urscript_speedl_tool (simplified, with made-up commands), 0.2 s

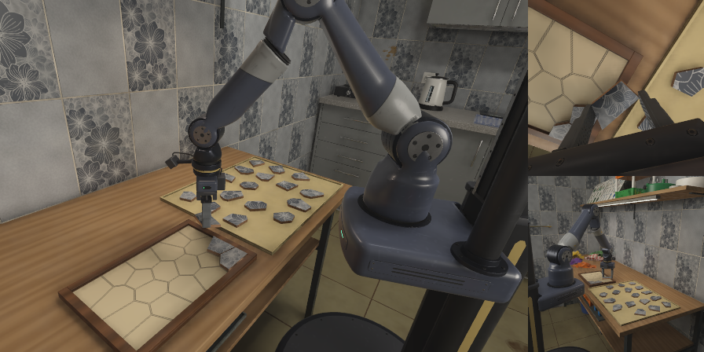R -114 414 650, 0 100 0, -19 0 98, 65. Base. Camera 479, 3 41 91, 100 -8 0

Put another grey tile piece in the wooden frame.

speedl(in_tool([0.099, 0.007, 0.028, 0.02, -0.03, -0.72]), a=5)
rq_move(118)
set_base([0.000, 0.000, 0.00])
